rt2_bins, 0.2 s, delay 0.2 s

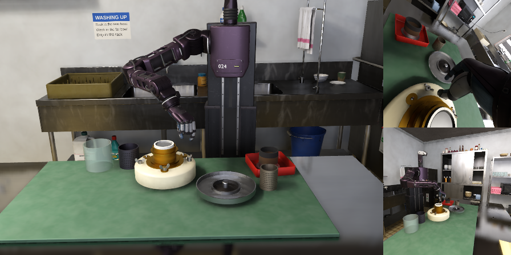R 509 -136 167, 0 0 -100, 48 88 0, 16, tips 13 20 105, 13 60 106, 5 36 62, -8 34 55, -18 33 50. Base. Camera 1669 64 601, -94 -14 -32, -14 99 -2

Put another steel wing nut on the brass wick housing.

0 127 130 109 128 128 128 205 128 128 128 128 128 128 128 128 128 128 128 128 128 128 128 128 128 128
